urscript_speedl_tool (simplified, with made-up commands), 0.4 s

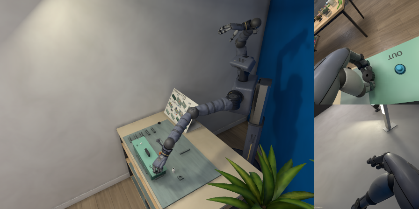R 490 393 1514, -62 73 29, -78 -60 -16, 96, tips 15 -12 123, 21 106 124, 4 106 125, -13 107 122, -28 104 102. L -96 1109 885, -1 100 1, 76 0 65, 22, tips 16 -27 125, 24 -65 125, 6 -64 125, -9 -40 61, -20 -39 55. Base. Camera 1219, -5 53 84, 100 10 0

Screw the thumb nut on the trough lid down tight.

right: speedl(in_tool([0.000, 0.000, 0.000, 0.00, 0.00, 0.00]), a=5)
right: rq_move(0)
right: set_thumb([0.000, 0.000, 0.000])
right: set_index([0.000, 0.000, 0.000])
right: set_middle([0.000, 0.000, 0.000])
right: set_ring([0.000, 0.000, 0.000])
right: set_little([0.000, 0.000, 0.000])
left: speedl(in_tool([0.002, 0.002, 0.001, 0.17, -0.40, 1.75]), a=5)
left: rq_move(235)
left: set_thumb([-0.002, -0.008, -0.003])
left: set_index([-0.002, 0.006, -0.002])
left: set_middle([-0.002, 0.005, -0.002])
left: set_ring([0.000, 0.000, -0.005])
left: set_little([-0.001, -0.001, -0.006])
set_base([0.000, 0.000, 0.000])
